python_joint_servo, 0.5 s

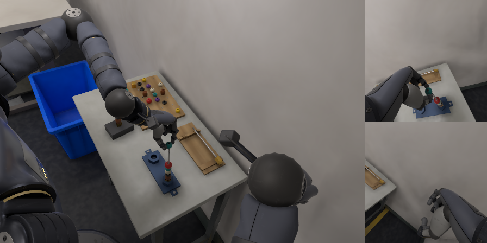R joints 130 82 -104 113 -94 79 -148, 478 -391 385, 0 0 -100, 100 0 0, 21, tips 16 22 106, 17 73 107, 6 44 74, -10 40 66, -22 39 59. L joints 99 16 -101 119 53 -79 119, 461 -62 233, 3 -27 -96, -100 -8 -1, 8, tips 15 -30 124, 15 -62 126, 7 -45 63, -10 -42 56, -22 -42 51. Torso joints 725. Base. Camera 143 -465 895, 45 50 -74, 78 -62 6
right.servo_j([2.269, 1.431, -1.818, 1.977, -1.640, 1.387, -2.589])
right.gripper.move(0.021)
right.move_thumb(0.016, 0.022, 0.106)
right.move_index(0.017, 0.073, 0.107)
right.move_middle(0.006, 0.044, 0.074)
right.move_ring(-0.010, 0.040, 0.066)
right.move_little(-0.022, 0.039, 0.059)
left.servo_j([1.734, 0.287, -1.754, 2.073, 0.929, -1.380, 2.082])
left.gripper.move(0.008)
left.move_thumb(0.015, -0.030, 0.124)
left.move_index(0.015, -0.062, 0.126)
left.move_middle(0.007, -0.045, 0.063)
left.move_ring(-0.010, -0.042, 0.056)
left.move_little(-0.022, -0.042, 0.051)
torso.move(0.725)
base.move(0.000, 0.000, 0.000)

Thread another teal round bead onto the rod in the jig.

right.servo_j([2.267, 1.433, -1.819, 1.979, -1.642, 1.384, -2.589])
right.move_thumb(0.016, 0.023, 0.106)
right.move_middle(0.006, 0.044, 0.073)
right.move_ring(-0.010, 0.040, 0.065)
right.move_little(-0.021, 0.039, 0.059)
left.servo_j([1.701, 0.265, -1.796, 2.057, 0.878, -1.367, 2.107])
left.gripper.move(0.000)
left.move_thumb(0.016, -0.040, 0.122)
left.move_index(0.016, -0.052, 0.123)
left.move_little(-0.021, -0.041, 0.051)
torso.move(0.726)
